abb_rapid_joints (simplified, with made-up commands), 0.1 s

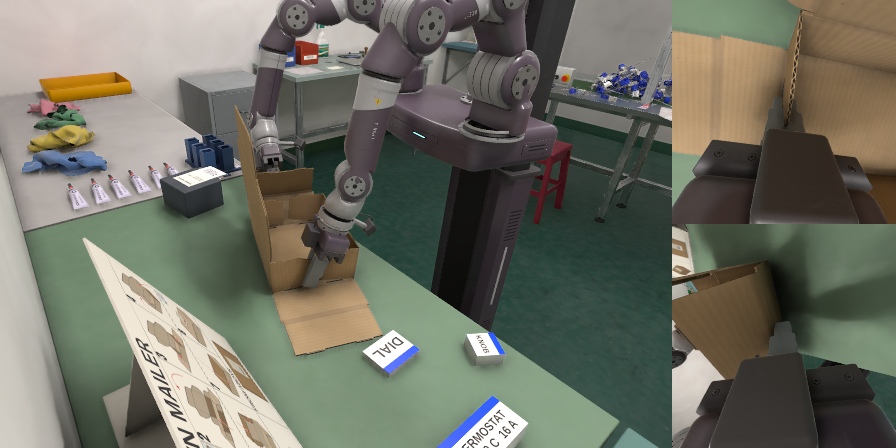R joints 13 48 41 77 68 51 -70, 435 -108 51, 3 74 -68, -6 -67 -74, 0. L joints 4 24 71 71 -25 -9 17, 460 204 19, 37 -3 -93, -8 -100 1, 7. Torso joints 740. Base. Camera 678 839 545, -34 -79 -51, -92 38 2
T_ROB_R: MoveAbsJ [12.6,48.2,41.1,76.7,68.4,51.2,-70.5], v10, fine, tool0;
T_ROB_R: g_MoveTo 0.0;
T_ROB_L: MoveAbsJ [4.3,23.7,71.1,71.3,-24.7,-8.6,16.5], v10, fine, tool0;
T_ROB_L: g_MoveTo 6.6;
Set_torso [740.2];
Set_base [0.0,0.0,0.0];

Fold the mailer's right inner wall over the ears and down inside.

T_ROB_R: MoveAbsJ [10.0,45.0,41.4,78.9,70.1,50.4,-69.3], v150, fine, tool0;
T_ROB_R: g_MoveTo 34.0;
T_ROB_L: MoveAbsJ [4.3,23.4,76.4,66.4,-20.4,-9.6,12.4], v300, fine, tool0;
T_ROB_L: g_MoveTo 4.1;
Set_torso [739.1];
Set_base [0.0,0.1,0.0];
